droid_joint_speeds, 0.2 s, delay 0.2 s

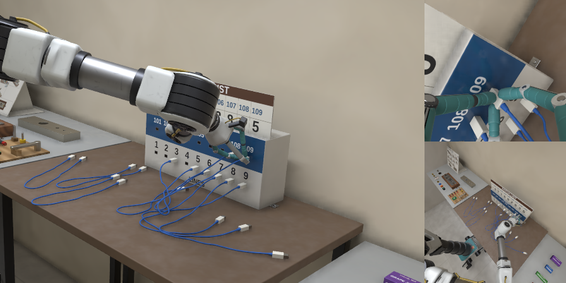R joints 75 61 -102 110 16 -48 -96, 719 -288 158, 78 1 -62, -62 -2 -78, 6, tips 0 -5 196, 11 5 198, -11 5 198. Torso joints 453. Base. Camera -512 -1253 646, 72 64 -28, 68 -73 7

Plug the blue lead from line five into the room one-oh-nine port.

[0.12, 0.04, -0.05, 0.42, 0.02, -0.37, 0.08, 0.94, 0.000, -0.015, 0.004, 0.011, 0.002, 0.002, -0.006, -0.002, 0.000, -0.002, 0.000, 0.000, 0.00]
